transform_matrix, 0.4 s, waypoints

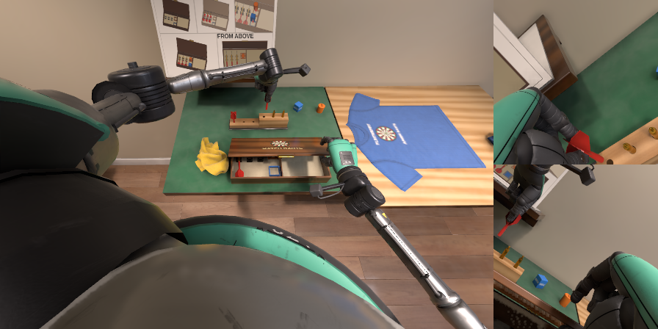R 473 -63 155, 57 27 -78, 71 33 63, 15, tips 15 25 125, 15 68 125, 6 43 74, -10 40 66, -21 39 60. L 635 190 158, 1 0 -100, -91 -41 -1, 0, tips 14 -39 124, 16 -53 126, 6 -44 67, -10 -40 59, -21 -40 53. Base. Head 24 59. Camera 65 27 637, 46 21 -86, 41 -91 0
right matrix: -0.422 0.706 0.569 0.473 0.906 0.328 0.267 -0.063 0.002 0.628 -0.778 0.155; gripper: 0.015; thumb: 0.015 0.025 0.125; index: 0.015 0.068 0.125; middle: 0.006 0.043 0.074; ring: -0.010 0.040 0.066; little: -0.021 0.039 0.060
left matrix: 0.405 -0.914 0.009 0.635 -0.914 -0.405 0.002 0.190 0.002 -0.009 -1.000 0.158; gripper: 0.000; thumb: 0.014 -0.039 0.124; index: 0.016 -0.053 0.126; middle: 0.006 -0.044 0.067; ring: -0.010 -0.040 0.059; little: -0.021 -0.040 0.053
base: 0.000 0.000 0.000
head: 0.418 1.037

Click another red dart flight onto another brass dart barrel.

right matrix: -0.423 0.706 0.569 0.473 0.906 0.328 0.267 -0.063 0.001 0.628 -0.778 0.155; gripper: 0.013; thumb: 0.016 0.028 0.125; index: 0.015 0.069 0.125
left matrix: 0.405 -0.913 0.044 0.648 -0.914 -0.405 0.002 0.159 0.016 -0.041 -0.999 0.160; thumb: 0.019 -0.065 0.112; index: 0.022 -0.026 0.112; middle: 0.006 -0.044 0.064; ring: -0.010 -0.041 0.056; little: -0.021 -0.041 0.051
base: 0.000 0.000 0.001
head: 0.417 1.036
